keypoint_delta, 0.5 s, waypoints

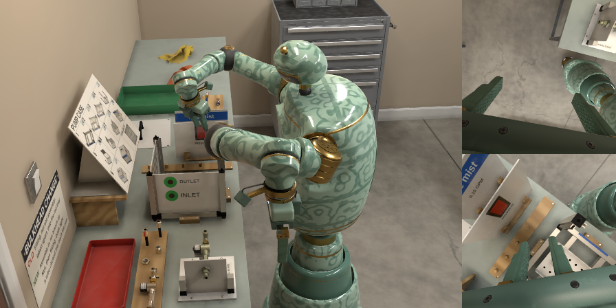R -138 957 1776, 20 94 27, 79 1 -61, 31. L 86 802 939, 0 100 0, -5 0 100, 110. Base. Camera 1187, -1 52 85, 100 3 0

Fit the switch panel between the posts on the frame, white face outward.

R488508607588489472525488435 L500499500 B500500500
